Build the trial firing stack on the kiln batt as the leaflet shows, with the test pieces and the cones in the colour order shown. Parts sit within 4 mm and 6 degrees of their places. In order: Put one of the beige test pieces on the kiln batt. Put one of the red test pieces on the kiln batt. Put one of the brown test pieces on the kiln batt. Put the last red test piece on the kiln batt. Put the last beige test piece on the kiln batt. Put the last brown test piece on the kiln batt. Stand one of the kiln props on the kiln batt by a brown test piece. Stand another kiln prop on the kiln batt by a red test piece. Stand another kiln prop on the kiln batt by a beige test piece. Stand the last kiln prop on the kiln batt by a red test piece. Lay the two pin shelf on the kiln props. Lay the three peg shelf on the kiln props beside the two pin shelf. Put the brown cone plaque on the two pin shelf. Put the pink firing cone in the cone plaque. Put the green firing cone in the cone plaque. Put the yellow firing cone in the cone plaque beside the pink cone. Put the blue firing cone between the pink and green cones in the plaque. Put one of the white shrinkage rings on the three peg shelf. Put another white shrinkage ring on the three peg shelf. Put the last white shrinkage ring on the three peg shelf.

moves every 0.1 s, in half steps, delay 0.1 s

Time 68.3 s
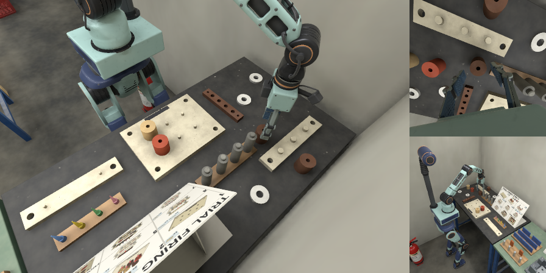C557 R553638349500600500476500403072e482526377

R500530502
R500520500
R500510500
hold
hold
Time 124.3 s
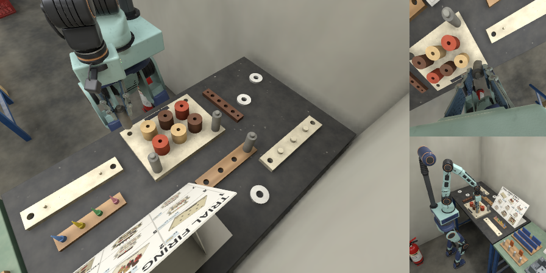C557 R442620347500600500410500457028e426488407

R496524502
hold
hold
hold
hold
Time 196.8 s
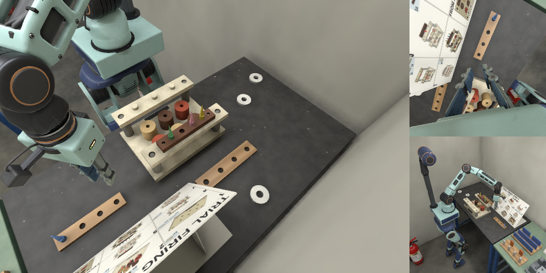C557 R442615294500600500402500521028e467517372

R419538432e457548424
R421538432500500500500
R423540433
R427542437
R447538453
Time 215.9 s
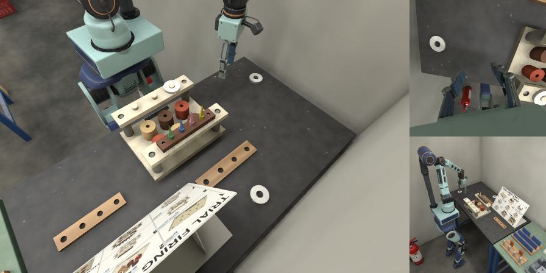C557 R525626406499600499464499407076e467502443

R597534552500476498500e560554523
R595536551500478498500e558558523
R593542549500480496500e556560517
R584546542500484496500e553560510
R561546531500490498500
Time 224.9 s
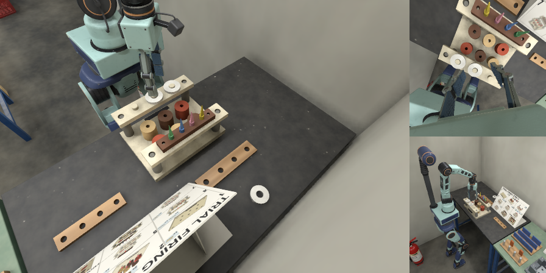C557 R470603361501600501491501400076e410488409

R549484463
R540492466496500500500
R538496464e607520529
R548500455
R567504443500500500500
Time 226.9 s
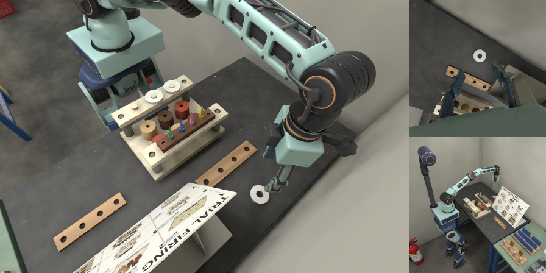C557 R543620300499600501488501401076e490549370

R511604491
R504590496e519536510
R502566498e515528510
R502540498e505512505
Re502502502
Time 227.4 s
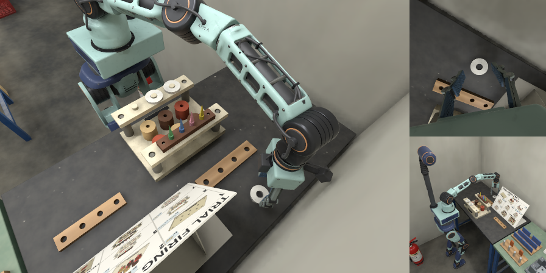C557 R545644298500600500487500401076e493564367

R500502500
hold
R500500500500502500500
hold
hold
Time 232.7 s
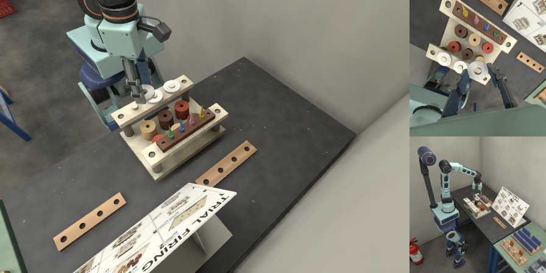C557 R461600350500600500492500400054e418487412

R443564538
R465576524
R483564510500498502500e539494493
R492542503
hold
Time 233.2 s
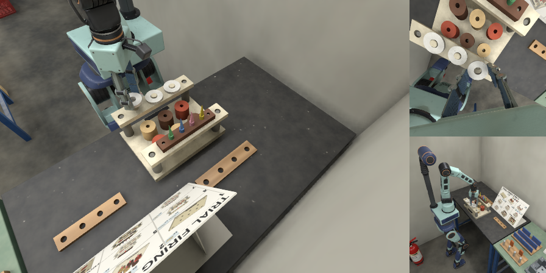C557 R450616357500600500493500400054e408489410

hold
hold
R500500500
R502502500
R502504498
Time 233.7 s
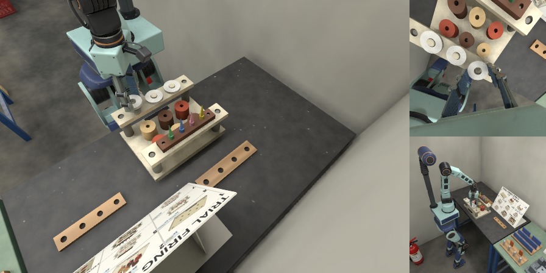C557 R449617357500600500493500400054e410488409

R502508498
R502510498
R500510500
R500510500
R500510500
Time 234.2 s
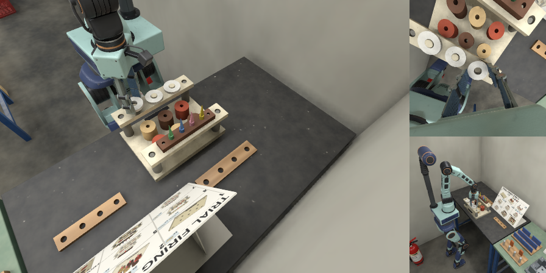C557 R450619357500600500493500400054e413488408

R500510498
R500510498
R500510500
R500508502
R500504500
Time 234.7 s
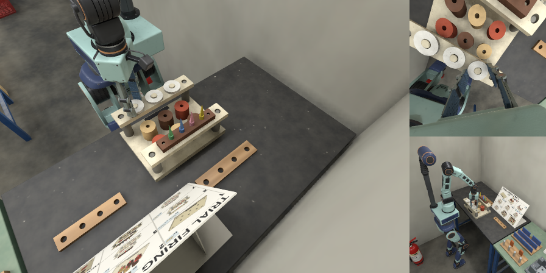C557 R450622357500600500493500400054e412489405

R500502500
hold
hold
R500502500498500500515
R500502500498500500513
R500502500500500500500
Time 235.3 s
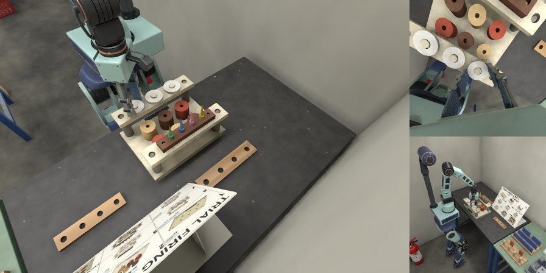C557 R450622357500600500493500400054e412489405

hold
hold
hold
R498480498
R496462496
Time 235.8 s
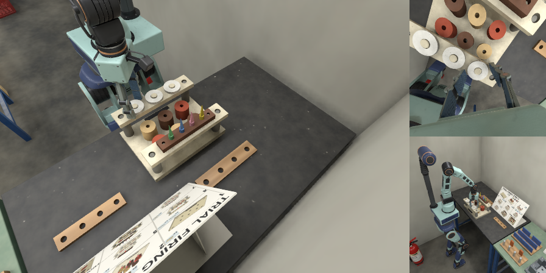C557 R450623357500600500493500400067e412489404

R482446482
R465430458502500500540
R449424440502500500540e433510502
R445428433500500500540
R442434429500500500540
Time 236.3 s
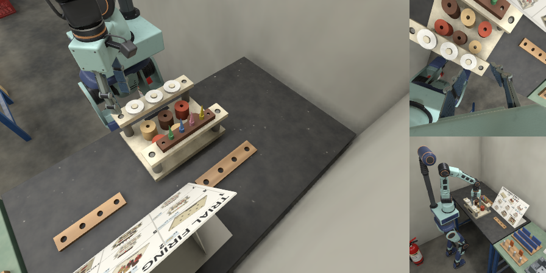C557 R443607349500600500493500400076e404489411

R440440426500500502540
R449458438500500502536
R465480456
R481494476
hold
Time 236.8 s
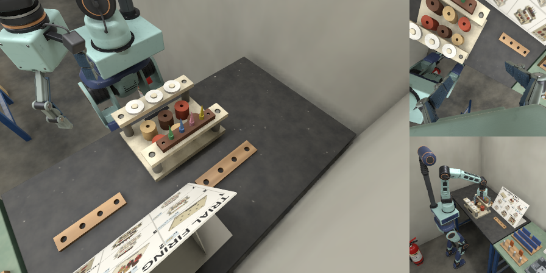C557 R430594332501600501493501400138e398491407

hold
R500500500
hold
hold
hold
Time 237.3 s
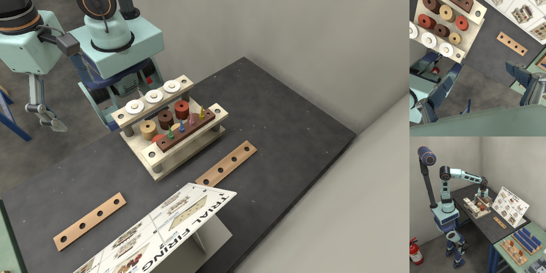C557 R429594331500600500493500400138e398491406

hold
hold
hold
hold
hold
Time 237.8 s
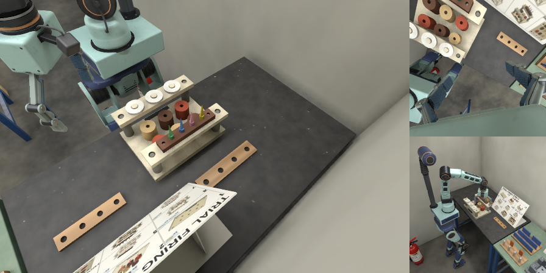C557 R429594331500600500493500400138e398491406

hold
hold
hold
hold
hold
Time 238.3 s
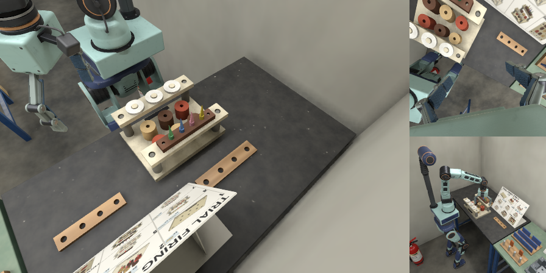C557 R429594331500600500493500400138e398491406

done
